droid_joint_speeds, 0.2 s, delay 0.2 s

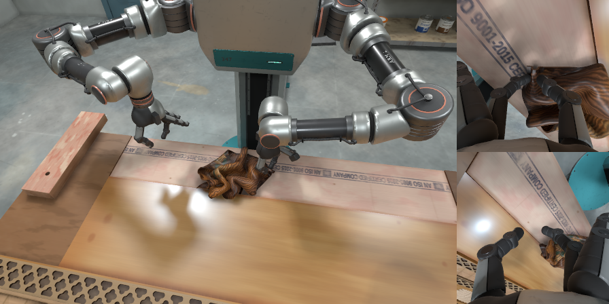R joints 85 58 -83 120 -91 94 97, 419 -254 826, 0 0 -100, -82 57 0, 30, tips 0 -25 145, 23 101 131, 0 22 146, -23 101 131. L joints 82 29 -101 116 -103 80 54, 381 91 704, 0 0 -100, 83 -56 1, 9, tips 0 15 146, 23 -102 130, 0 -11 148, -23 -102 130. Torso joints 539. Base. Camera 957 118 1456, -63 -17 -76, -20 98 -6

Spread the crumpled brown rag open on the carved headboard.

[0.00, 0.00, 0.00, 0.01, 0.00, 0.00, -0.02, 0.76, 0.000, 0.000, 0.000, 0.000, 0.000, 0.000, 0.000, 0.000, 0.000, 0.000, 0.000, 0.000, 0.23, -0.04, 0.24, 0.01, 0.34, 0.22, 0.21, 1.00, 0.000, -0.031, -0.016, 0.000, 0.026, 0.023, 0.000, 0.047, -0.027, 0.000, 0.026, 0.023, 0.001, 0.000, 0.000, 0.00]
